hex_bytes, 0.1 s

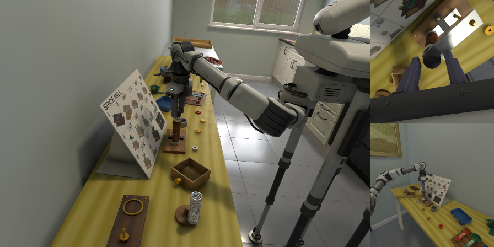R 3 379 790, 0 100 0, 50 0 86, 40. Camera 1402, 4 48 88, 100 -8 0

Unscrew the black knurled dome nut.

800800800800800800FFF
